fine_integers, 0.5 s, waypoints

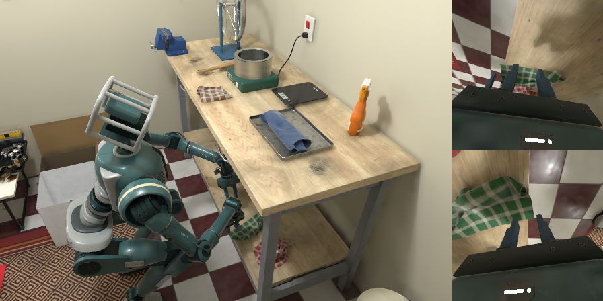R 437 -45 295, 3 14 -99, -97 -24 -6, 37. L 493 106 359, 6 -37 -93, 99 17 -1, 38. Base. Camera 42 -1081 1647, 27 75 -61, 94 -34 -1
43745,-4504,29530,-23716,18562,987,3690,49337,10560,35905,18220,21690,-3563,3752,0,0,0

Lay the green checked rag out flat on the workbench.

43907,-4097,25957,-23681,18556,1118,3690,49337,10560,35920,18220,21689,-3563,3752,1,-1,0
